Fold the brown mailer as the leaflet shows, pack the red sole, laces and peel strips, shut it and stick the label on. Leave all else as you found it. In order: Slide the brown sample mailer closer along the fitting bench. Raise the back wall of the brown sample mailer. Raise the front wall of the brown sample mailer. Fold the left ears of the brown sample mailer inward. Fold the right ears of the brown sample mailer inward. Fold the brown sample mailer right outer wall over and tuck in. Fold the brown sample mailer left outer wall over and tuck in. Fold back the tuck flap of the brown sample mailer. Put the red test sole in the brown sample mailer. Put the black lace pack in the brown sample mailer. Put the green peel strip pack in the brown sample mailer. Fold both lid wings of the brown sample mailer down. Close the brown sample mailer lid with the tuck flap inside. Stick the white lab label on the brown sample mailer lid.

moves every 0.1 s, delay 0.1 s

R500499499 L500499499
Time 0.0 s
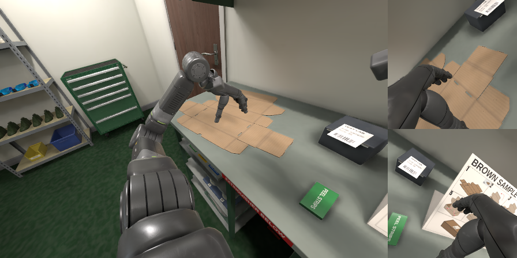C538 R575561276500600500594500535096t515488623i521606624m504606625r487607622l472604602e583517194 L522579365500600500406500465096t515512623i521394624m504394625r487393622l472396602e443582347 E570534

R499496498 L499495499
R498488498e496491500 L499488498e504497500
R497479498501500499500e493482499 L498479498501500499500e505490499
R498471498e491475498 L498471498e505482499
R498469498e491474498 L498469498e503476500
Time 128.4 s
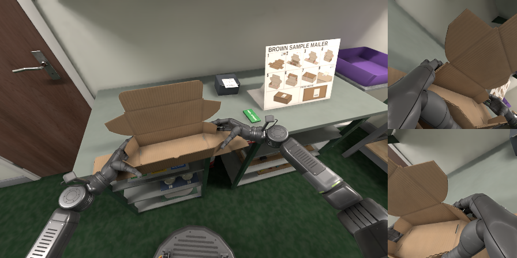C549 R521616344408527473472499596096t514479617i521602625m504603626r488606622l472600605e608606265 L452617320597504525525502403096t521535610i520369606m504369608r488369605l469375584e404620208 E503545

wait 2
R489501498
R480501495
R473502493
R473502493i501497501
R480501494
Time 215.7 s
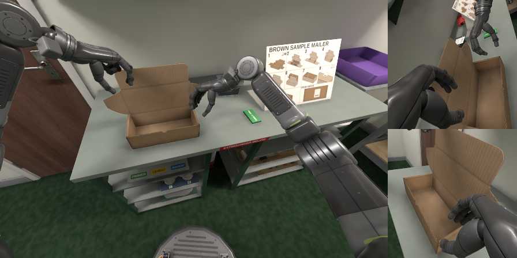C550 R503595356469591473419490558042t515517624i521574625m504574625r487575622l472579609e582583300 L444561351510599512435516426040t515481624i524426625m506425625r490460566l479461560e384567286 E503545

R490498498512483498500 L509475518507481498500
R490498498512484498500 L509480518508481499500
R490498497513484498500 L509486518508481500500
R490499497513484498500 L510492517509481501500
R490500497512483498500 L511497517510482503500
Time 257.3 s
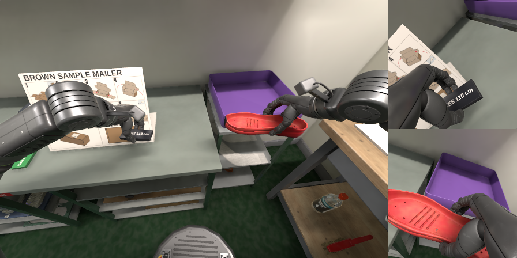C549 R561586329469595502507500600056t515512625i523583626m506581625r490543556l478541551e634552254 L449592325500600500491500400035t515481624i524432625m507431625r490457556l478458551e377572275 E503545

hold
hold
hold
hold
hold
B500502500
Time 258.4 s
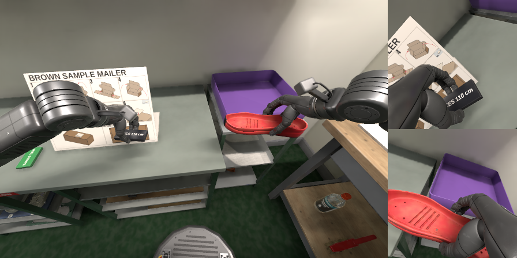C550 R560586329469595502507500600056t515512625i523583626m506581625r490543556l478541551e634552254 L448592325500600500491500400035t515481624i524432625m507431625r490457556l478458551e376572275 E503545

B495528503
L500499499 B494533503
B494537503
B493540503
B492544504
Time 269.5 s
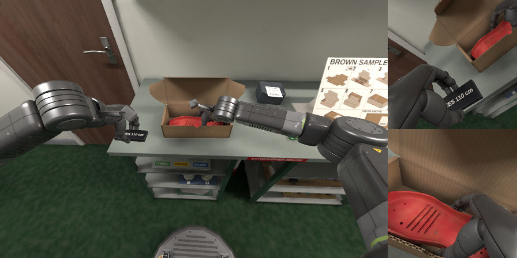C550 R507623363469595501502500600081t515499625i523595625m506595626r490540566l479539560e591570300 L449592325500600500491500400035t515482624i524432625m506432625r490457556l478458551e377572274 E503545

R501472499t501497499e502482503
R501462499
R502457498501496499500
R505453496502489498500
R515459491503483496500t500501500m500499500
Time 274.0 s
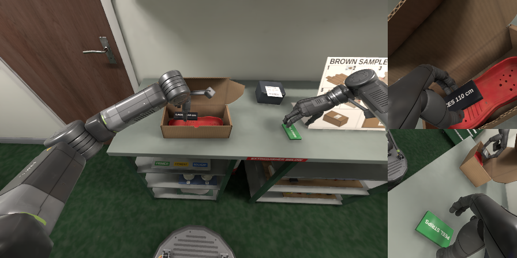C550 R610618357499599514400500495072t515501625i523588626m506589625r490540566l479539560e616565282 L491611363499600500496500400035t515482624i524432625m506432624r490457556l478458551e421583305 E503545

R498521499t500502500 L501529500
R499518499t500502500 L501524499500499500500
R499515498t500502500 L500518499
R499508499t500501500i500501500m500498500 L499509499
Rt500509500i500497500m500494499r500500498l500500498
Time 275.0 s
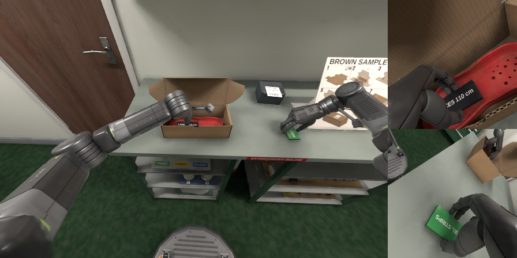C550 R610626358498599514400499496054t515515625i523584625m506583625r490540565l479539558e614569284 L492623364500600500497500400035t515482624i524432625m506432624r490457556l478458551e422589303 E503545

R500500499m500500501 Lt500501500i500499500m500499500
Ri500495500m500503500 Lt500501500i500498500m500498500
L499499499t500501500i500497500m500497500
Ri500495500 Lt500502500i500496500m500497500
Ri500495500 L499495500t500504500i500494500m500495500
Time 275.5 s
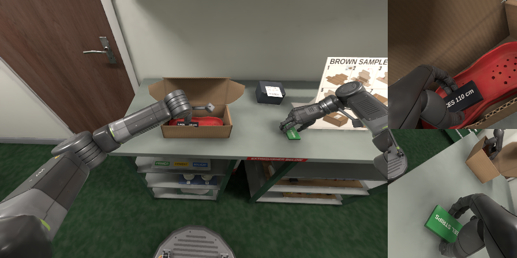C550 R610626358498599514400499496056t515512625i524582625m506584625r490540566l478539559e614569284 L492622364500600500497500400039t514485624i524431625m506430624r490457556l478458551e421589303 E503545

Ri500495500 L499488501t500504500i500494500m500495500
Ri500495500 L499479501t500502500m500495500
Ri500495500 L500474500t500498500i500498500m500496500r500501502l500501501e501486506
R500498498i500495500 L500472499t501496500i500498500m500498501r500502504l501502503e501484507
R500493498i500495500 L500472499r500503505l501502506
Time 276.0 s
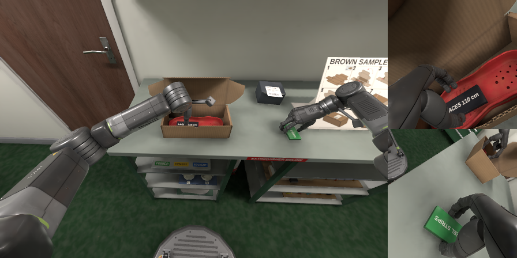C550 R610626357498599514400499496054t515512625i524578626m506584625r490540566l478539559e614569283 L492614364500600500497500400047t515486624i524424625m506424625r490458557l478459552e422584305 E503545

R500486498i500495500 L499472499t500497500r500501506l500501504
R499477499i500494500 L499471499t500498500r500501503l500500502
R499474499i500494500 L497475497r500500502l500500502
R498473499i500494500 L494483494r500500502
R499479499i500494500 L493491494r500500502
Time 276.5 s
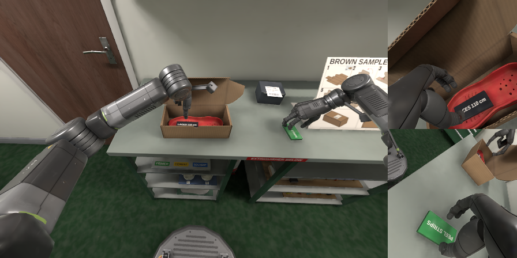C550 R610618357499599514400500496050t515512625i524569626m506584625r490540566l478539559e616565282 L491602363500600500497500400045t515483624i524423625m506424625r490460563l478460557e421579307 E503545

R499487499i500494500 L495496496r500500502l501500501
Ri500494500 Lr500500502l501500501
Ri500494500
Ri500494500 Ll500501501
Ri500494500
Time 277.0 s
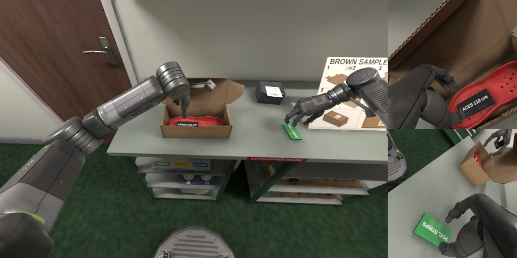C550 R610615357499599514400500496045t515512625i524559626m506584625r490540566l478539559e616564282 L490601362500600500497500400045t515483624i524423625m506424625r490460566l479461559e421579307 E503545

Ri500494500
Ri500494500
Rt500502500m500499500
Rt500507499i499497498m500497499r500500499
Rt500506500i500497500m500496500r499500500
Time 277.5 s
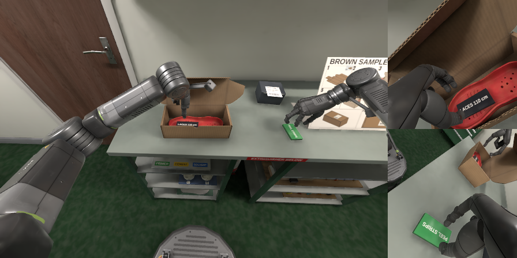C550 R610615357499599514400500496039t515514625i524552626m506583625r490540566l478539559e616564282 L490601362500600500497500400045t515483624i524423625m506424625r490460566l478461559e421579307 E503545

Rt500507500m500495500
Rt500506500m500496500
Rt500506500m500495500
Rt500506500m500495500r501500500
Rt500505500i500501500m500495500
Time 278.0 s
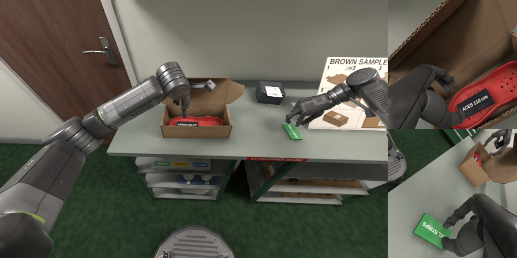C550 R610615357499599514400500496024t515523625i523549625m506576625r490540566l478539559e616564282 L490601362500600500497500400045t515483624i524423625m506424625r490460566l478461559e421579307 E503545

Rt500506500m500495500
Rt500506500m500495500
Rt500506500m500495500
Rt500505500m500495500
Rt500505500m500495500
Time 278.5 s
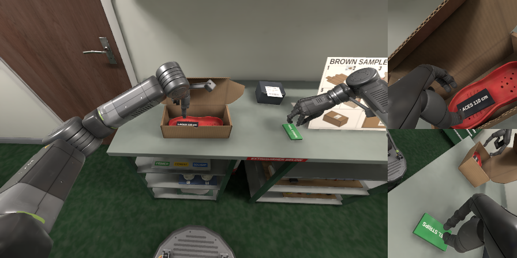C550 R610615357499599514400500496011t515532625i522546624m506568625r490540566l478539559e616564282 L490601362500600500497500400045t515483624i524423625m506424625r490460566l478461559e421579307 E503545

Rt500505500m500495500
Rt500505500m500495500
Rt500506500m500495500
Rt500498499i501512501 L497498498500500499500t500497500i500502500m500502500
Rt500492499i502518501m500503500 L484495494500498493500t500496500
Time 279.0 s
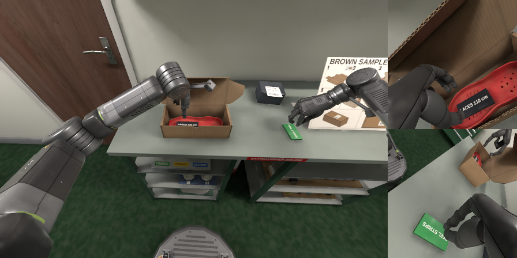C550 R610615357499599514400500496005t515536624i523552626m506561625r490540566l478539559e616564282 L490601362501600500497500400043t515482625i524424625m506424625r490460566l478461559e420579307 E503545

R498499500499499500500t500485499i501521500m500510500 L469492489501495486500t500498500
R498499500t500482500i500519500m500516500 L458491487501493481500t500497500i500502500m500502500
R498499499499500500500t500482500i500519500m500518500 L456490487500493480500t500501500i500501500m500501500
R500500498t500482500i500519500m500518500 L457490491500494480500m500499500e453507467
R500501498499500500500t500487500i500515500 L458489494500494480500t500501500m500499500
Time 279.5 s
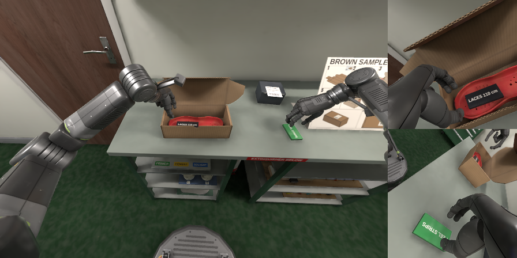C550 R610615357499599512400499495052t515513624i524580626m506581625r490540566l478539559e615564283 L474597357528596502507500400039t515481625i524426625m506426625r490460566l478461559e400584294 E503545

R500501499499500500500 L457490498501494480500
R500501499499500500500 L456491500501493480500
R500501499499500500500m500501500 L456492503500493481500
R500501499499500500500 L457492505500493481500
R500501499499500500500 L459491509500494480500
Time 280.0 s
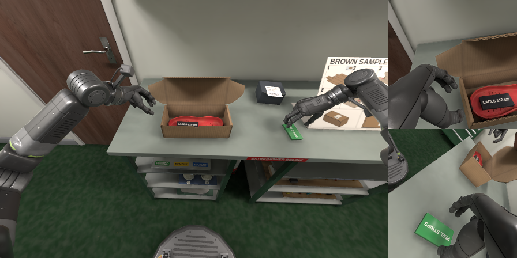C550 R611616357499599511400499495068t515506624i524588626m506588625r490540566l478539559e614564285 L455592358557582508517497402040t515481625i524426625m506425625r490460566l478461559e383585276 E503545

R500501499499500500500 L461491513501494480500
R500501499499500500500 L466491520501493480500
L472492527501493481500
R501500499499500501500 L484494533500493480500
R501501499499500501500 L495495537500493480500
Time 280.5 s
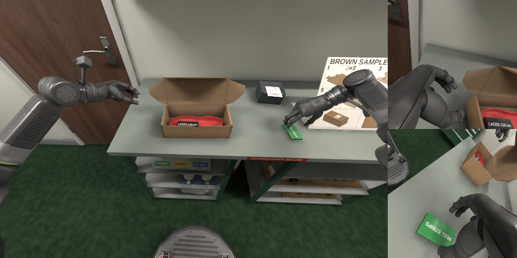C550 R611617357498600509400499495068t515505624i524588626m506588625r490540566l478539559e613564286 L441588370579559516526491404040t515481625i524426625m506425625r490460566l478461559e380587270 E503545

R500505499 L503497538501493481500
R500508499 L505497536501493482500
R500510498 L504498523501495488500
R500510498
R499510498
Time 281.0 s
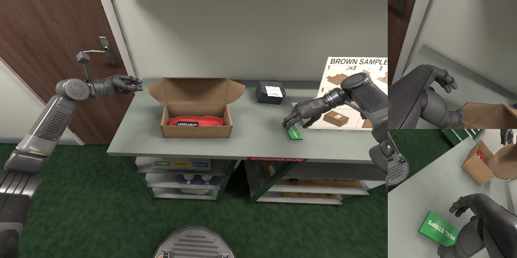C550 R611622357498600508400498496068t515505624i524588626m506588625r490540566l478539559e611566287 L442586383589538524531485406040t515481625i524426625m506425625r490460566l478461559e388593277 E503545

R499509498 L500499498500500500500
R499508499
R500507499 L500499499
R500506499
R500505499
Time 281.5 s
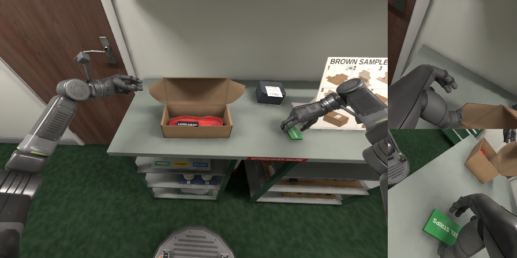C550 R611625357498600508400498496068t515505624i524588626m506588625r490540566l478539559e610568287 L442586383589538523531485406040t515481625i524426625m506425625r490460566l478461559e388593277 E503545

hold
hold
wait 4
R500498498 L500498499
hold
hold
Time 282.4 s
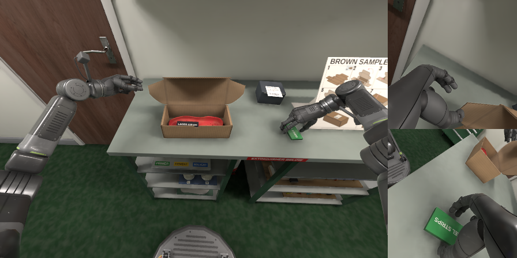C550 R611626357498600508400498495068t515505624i524588626m506588625r490540566l478539559e610568288 L442586383589538523531485406040t515481625i524426625m506425625r490460566l478461559e388593277 E503545

hold
Rt500504500i500498500m500497500
R499500499t500506500i500496500m500495500
Rt500506500
Rt500505500i500496500m500495500
Rt500505500i500496500m500495500
Rt500505500i500496500m500495500
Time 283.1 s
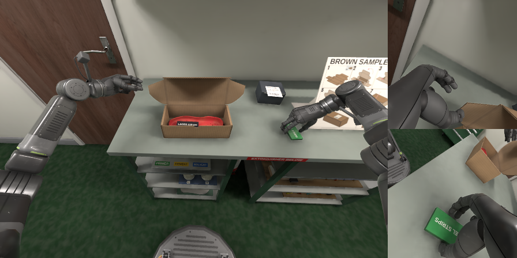C550 R611626357498600508400498495057t515511624i524584626m506582625r490540566l478539559e610568288 L442586383589538523531485406040t515481625i524426625m506425625r490460566l478461559e388593277 E503545

Ri500495500m500495500
Rt500504500i500495500m500495500
Rt500504500i500495500m500495500
Rt500499500i500495500m501500500
Ri500494500
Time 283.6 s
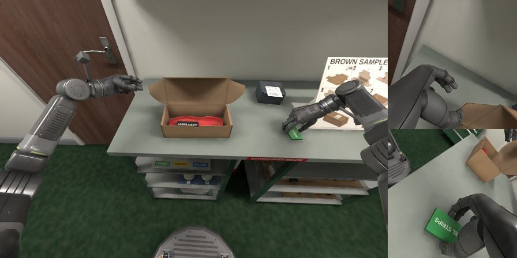C550 R611626357498600508400498495048t515514624i524577626m506576626r490540566l478539559e610568288 L442586383589538523531485406040t515481625i524426625m506425625r490460566l478461559e388593277 E503545

Rt500501500i500499500m500499500
Rt500508499i500498499m500496499r500500499
R501498498t501514499i499496499m499493499r500500497l501500497
R500495498t501515498i499494499m500493498
R500491499r500500497e501493500
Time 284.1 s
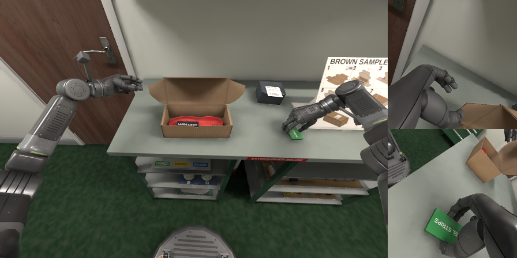C550 R611626357498600508400498495046t515515624i524576625m506575625r490540564l479539558e610568287 L442586383589538523531485406040t515481625i524426625m506425625r490460566l478461559e388593277 E503545

R499489499500500500500t501514498i500493499m500493498r500500497l501501498
R498485498l501500498
R494479497r500500497l500500498
R492472496i499493499r499500497l500500498
R490470495
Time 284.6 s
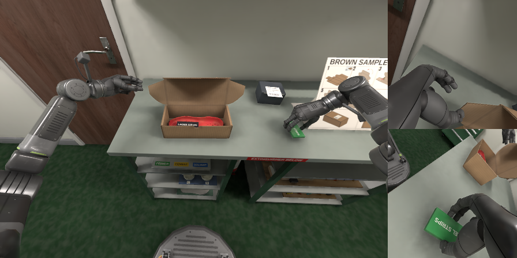C550 R610620356498600508400498495045t515515624i524575625m506575625r491540560l479540554e614565284 L442586383589538523531485406040t515481625i524426625m506425625r490460566l478461559e388593277 E503545

R492476496r500501497l500501498
R495486498
L500499499
Rr499501499l500501499
hold
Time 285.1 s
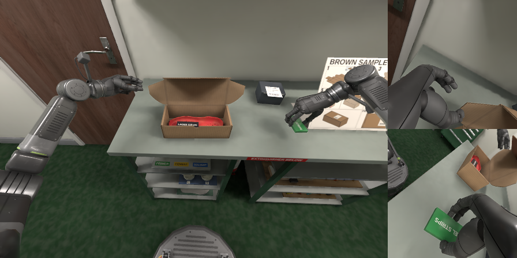C550 R608612356498600508400498496045t515515624i524575625m506575625r490541557l479541552e616563283 L443586383589538523531485406040t515481625i524426625m506425625r490460566l478461559e388593277 E503545

R497498498500501500500
R483490496500507500500r500501499
R467482495500514500500e521495475
R456477493500519500500
R452478493500520500500
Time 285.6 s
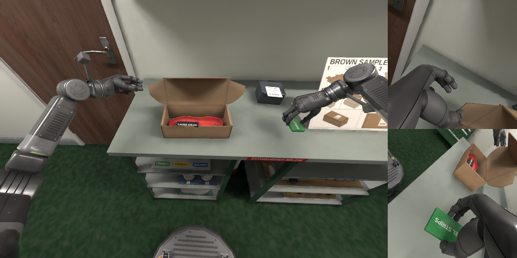C550 R600608355499600508400499507045t515515624i524575625m506575625r490542556l478542551e622561275 L443586383589538523531485406040t515481625i524426625m506425625r490460566l478461559e388593277 E503545

R449480494500520501500
R448483496500520501500
R448487497500520501500
R447490497500520500500e500492501
R447492498500520500500e496490507
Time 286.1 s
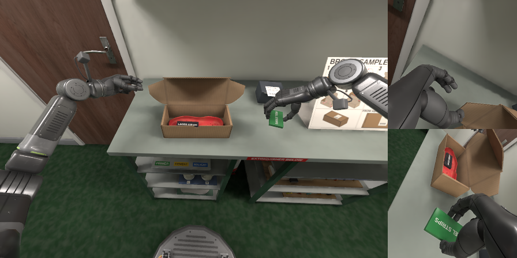C550 R576600353502600508408499540045t515515624i524575625m506575625r490542556l478542551e626559271 L443586383589538523531485406040t515481625i524426625m506425625r490460566l478461559e388593277 E503545

R447492499501520501500
R447494499501520501500
R447495500500521501500
R447496501500520500500
R448496502500520500500
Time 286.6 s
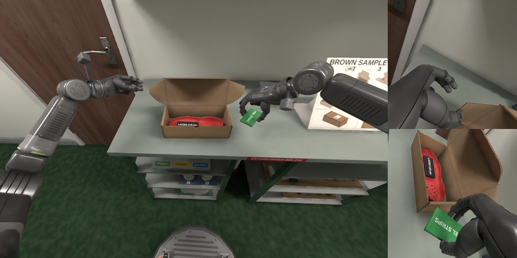C550 R550598353504600507426498568045t515515624i524575625m506575625r490542556l478542551e620555280 L443586384589538523531485406040t515481625i524426625m506425625r490460566l478461559e389593277 E503545

R447498503500520500500e468492534
R447497504500521501500e463492535
R448499505500521501500e458494535
R449499506500520501500e453497534
R449501508500520500500e447498533
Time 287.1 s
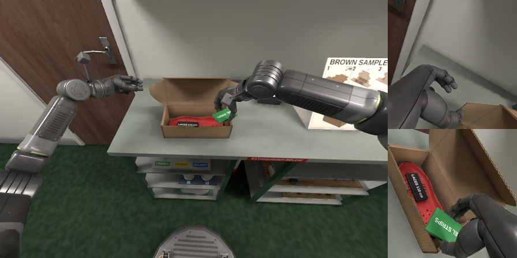C550 R525598355506600505453499588045t515515624i524575625m506575625r490542556l478542551e602553296 L443586383589538523531485406040t515481625i524426625m506425625r490460566l478461559e389593277 E503545

R449502509501520500500e443498530
R449504510501520500500e440499526
R451507511501520500500e437501522
R455514514500520500500e437506517
R462521516500519500500 Le498497500
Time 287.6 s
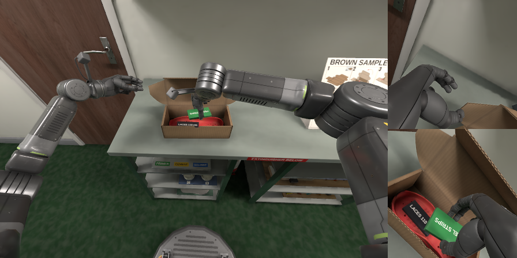C550 R500600360508600503484499599045t515515624i524575625m506575625r490542556l478542551e573552308 L443586383589538523531485406040t515481625i524426625m506425625r490460566l478461559e389593277 E503545

R476526511500514501500
R490526504
R500525500
R502524499
R502521499
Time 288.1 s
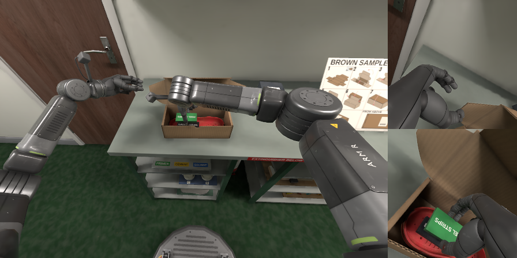C550 R492613364507600501500499600045t515515624i524575625m506575625r490542556l478542551e563560309 L443586383589538523531485406040t515481625i524426625m506425625r490460566l478461559e389592277 E503545

R500517499
R500509499
R501504499
R502499499501500500500
hold
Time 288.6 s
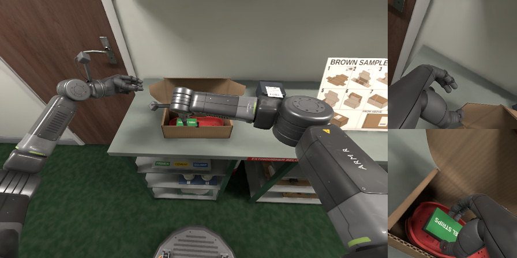C550 R492619364507600501500499600045t515515624i524575625m506575625r490542556l478542551e562563308 L443586383589538523531485406040t515481625i524426625m506425625r490460566l478461559e389592277 E503545

hold
R501498499t500507499i500496499m500496499
R501497499t500501500i500499500m500499500
Rt500499500i500501500m500501500
R501497499t500499500i500502500m500502500
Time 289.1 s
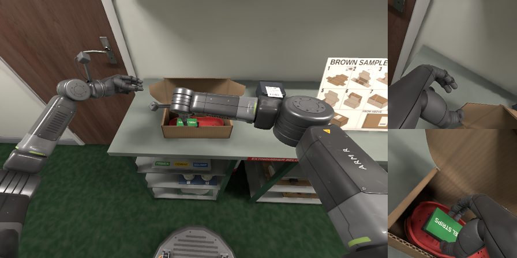C550 R492619364508600502500498600047t515514624i524576625m506576625r490542556l478542551e563562308 L443586383589538523531485406040t515481625i524426625m506425625r490460566l478461559e388592277 E503545

Rt500499500i500503500m500503500
R500497499t500498500i500503500m500503500
R501491499t500497500i500504500m500504500r500500501
R501482498500500501500t500499500r500498503l500498504
R504466495500502507500r500498506l500499503e513484500
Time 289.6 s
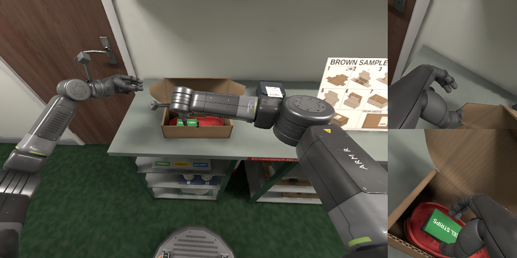C550 R492616364508600502500498600054t515511624i524580625m507580625r490542557l478542551e563561308 L443586383589538523531485406040t515481625i524426625m506425625r490460566l478461559e388592277 E503545

R510455492500504514500i500501500m500501500r500499504l501497504
R525457487501505518500r500500503l501499504
R540469484501505519500r500500502l501499504
R551481482500505519500r500500502
R556488483500505519500r500500502l500500502e570509470
